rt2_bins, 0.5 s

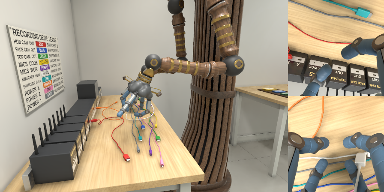R 506 -82 75, 54 -13 -83, -75 -52 -40, 54, tips 0 -31 179, 32 0 179, -2 42 183, -39 0 182. L 505 327 129, 42 0 -91, -78 50 -37, 33, tips 0 26 163, 143 0 160, 0 -26 163, -144 0 159. Base. Camera 557 1164 436, -14 -96 -25, -99 15 -3

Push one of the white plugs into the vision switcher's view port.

0 124 128 171 127 129 129 197 128 128 128 128 128 128 128 126 127 129 128 128 128 128 128 128 128 128 212 128 128 128 128 128 128 128 128 128 128 128 128 128 128 128
